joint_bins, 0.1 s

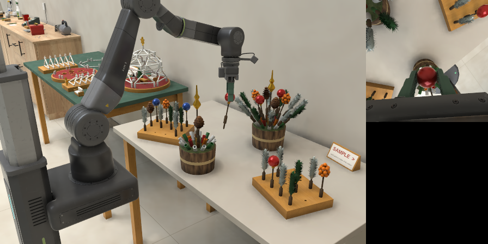R joints 1 38 69 -6 79 36, 597 -99 289, -10 -11 -99, -58 -80 15, 39. Torso joints 467. Base. Camera -312 -1103 756, 52 76 -39, 82 -57 -3

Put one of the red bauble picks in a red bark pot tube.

121 125 134 128 128 135 84 128 128 128 128
